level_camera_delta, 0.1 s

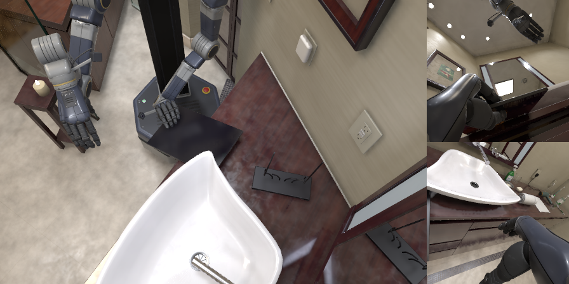R -345 852 468, 10 99 -5, 27 -8 -96, 96, tips 15 -12 123, 21 106 124, 4 106 125, -13 107 122, -28 104 102. L -160 1070 590, 39 -14 -91, 14 99 -9, 5, tips 15 -36 125, 21 -55 127, 4 -57 126, -13 -57 122, -28 -57 109. Camera 1873, 0 90 44, 100 0 0

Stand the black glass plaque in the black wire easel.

R500500499500500500500t500500500 L501501499500500500495t501490496i499511496m500506498r500503499l501507500
